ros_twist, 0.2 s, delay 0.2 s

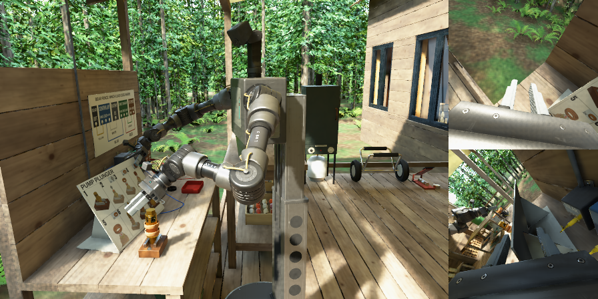R 638 -120 1055, 17 94 -30, 81 -30 -50, 55. L 562 418 1052, 75 33 -58, 40 -92 0, 25. Base. Camera 371 1430 1471, -12 -97 -23, -99 13 -3

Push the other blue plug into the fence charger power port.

right_twist: {linear: {x: -0.095, y: -0.166, z: 0.069}, angular: {x: 0.03, y: -0.13, z: -0.01}}
right_gripper: {position: 0.055}
left_twist: {linear: {x: 0.000, y: 0.000, z: 0.000}, angular: {x: 0.00, y: 0.00, z: 0.00}}
left_gripper: {position: 0.025}
cmd_vel: {linear: {x: 0.000, y: 0.000}, angular: {z: 0.00}}
